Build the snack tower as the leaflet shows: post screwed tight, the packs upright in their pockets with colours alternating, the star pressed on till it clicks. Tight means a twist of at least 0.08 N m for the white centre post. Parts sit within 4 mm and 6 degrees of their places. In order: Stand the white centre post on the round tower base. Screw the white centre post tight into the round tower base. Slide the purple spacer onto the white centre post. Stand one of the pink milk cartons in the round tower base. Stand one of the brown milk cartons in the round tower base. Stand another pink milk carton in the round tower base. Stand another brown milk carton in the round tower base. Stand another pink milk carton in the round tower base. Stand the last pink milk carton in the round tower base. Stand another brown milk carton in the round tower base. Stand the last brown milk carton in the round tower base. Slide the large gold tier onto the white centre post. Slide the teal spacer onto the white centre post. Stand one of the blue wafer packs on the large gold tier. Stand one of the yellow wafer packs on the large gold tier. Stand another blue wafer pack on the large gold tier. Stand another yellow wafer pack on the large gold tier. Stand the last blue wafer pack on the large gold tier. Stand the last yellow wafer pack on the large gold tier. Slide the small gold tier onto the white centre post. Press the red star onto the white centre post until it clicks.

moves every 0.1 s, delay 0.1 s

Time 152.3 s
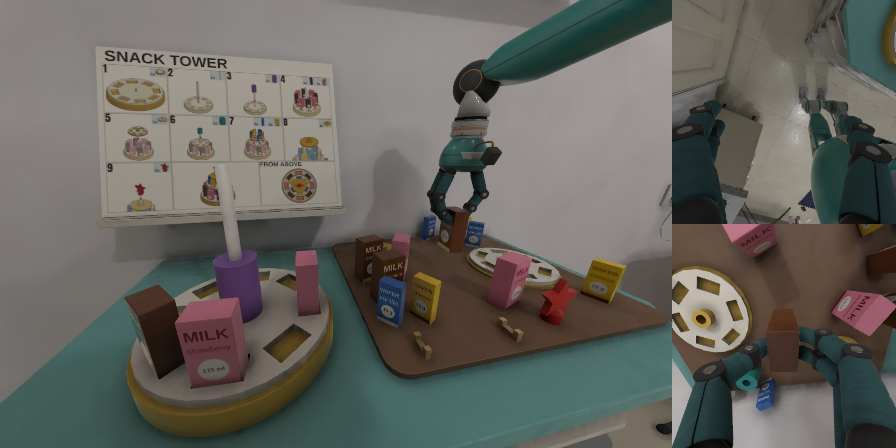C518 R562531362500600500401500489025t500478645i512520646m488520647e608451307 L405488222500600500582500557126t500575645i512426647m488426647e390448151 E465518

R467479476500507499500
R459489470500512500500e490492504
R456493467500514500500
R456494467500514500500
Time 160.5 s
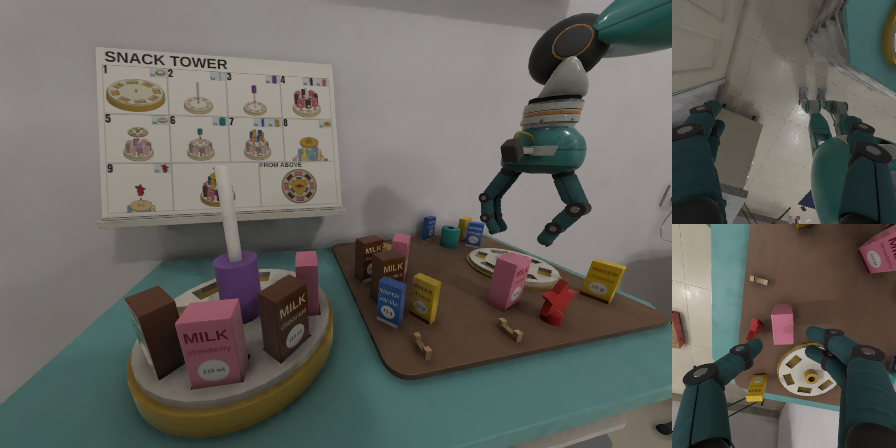C518 R573533333500600499452501588046t500468645i512531647m488531647e627454286 L405489222500600500582500557126t500575645i512426647m488426647e390448151 E465518

hold
hold
hold
R500507500
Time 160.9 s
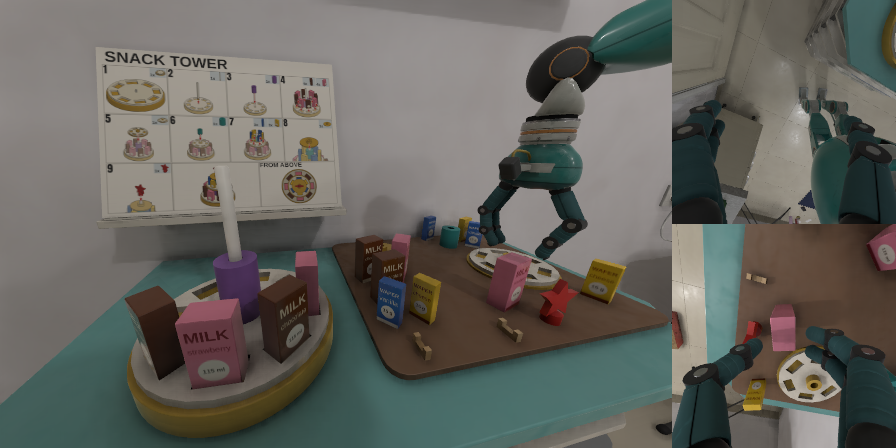C518 R573537333500600499452501588046t500468645i512531647m488531647e627454286 L405489222500600500582500557126t500575645i512426647m488426647e390448151 E465518

R501514500t500503500i500496500m500496500
R502516500t500504499i500497499m500497499
R501515500t500503500i500497500m500497500
R500514500t500505499i500497499m500496499
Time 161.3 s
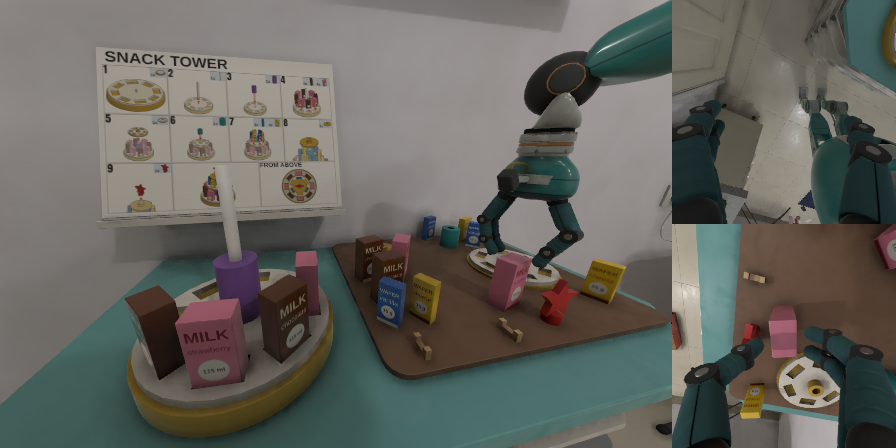C518 R574541333500600499452501588042t500470645i512529646m488529647e626453288 L405489222500600500582500557126t500575645i512426647m488426647e390448151 E465518

R500511499t500499500i500501500m500499500
R500506499t500499500i500500501
Rt500499501i500500501
R500500500
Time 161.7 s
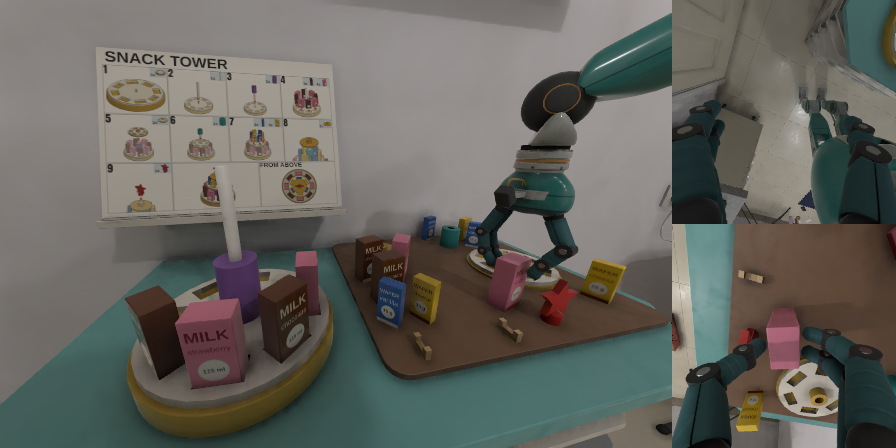C518 R574546333500600499452501588039t500472645i512528646m488527646e624453290 L405489222500600500582500557126t500575645i512426647m488426647e390448151 E465518

Rt500503500i500496499m500496500
Rt500510500i500494500m500490500
Rt500505500m500495500
Rt500505500i500495500m500495500
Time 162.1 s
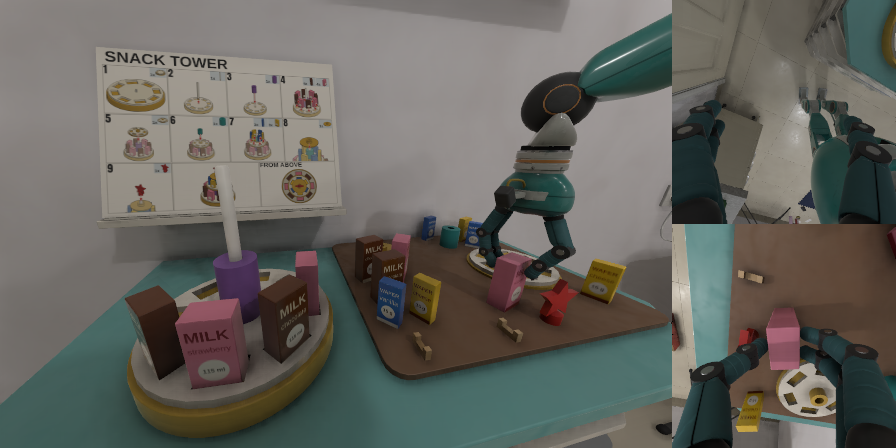C518 R574546333500600499452500588029t500477646i512524647m488522647e624453290 L405489222500600500582500557126t500575645i512426647m488426647e390448151 E465518

Rt500499500i500495500m500501500
Rt500503499i500498499m500498499
Rt500509497i500494498m500493498
Rt500515495i500491497m500489497
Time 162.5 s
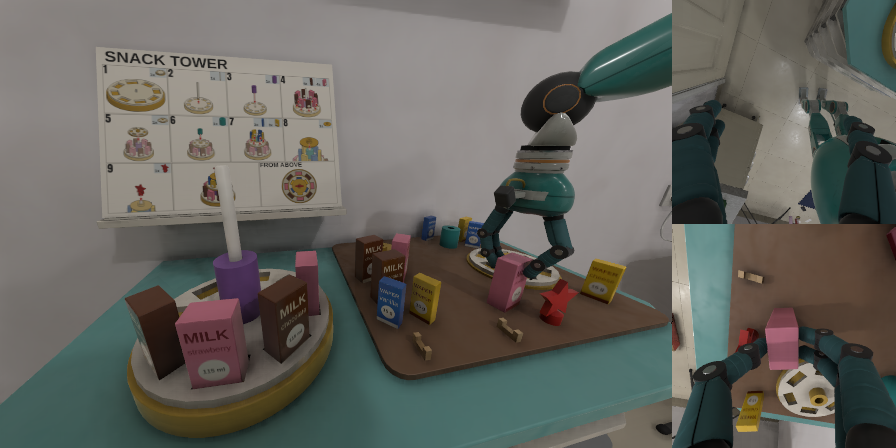C518 R574546333500600499452500588027t500477646i512521647m488521647e624453290 L405489222500600500582500557126t500575645i512426647m488426647e390448151 E465518

R499498500t500516494i500489496m500488496
R494488501i500488496
R486477502m500488496
R472471503500495500500
